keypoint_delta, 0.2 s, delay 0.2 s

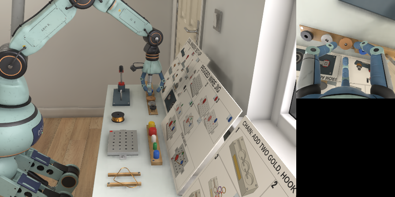R 25 538 1334, 0 100 0, 19 0 98, 50, tips 0 -33 147, 28 16 147, -29 16 147. Base. Camera 1357, 1 40 92, 100 -2 0

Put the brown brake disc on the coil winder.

R500528500t500500500i500500500m500500500 B500500500
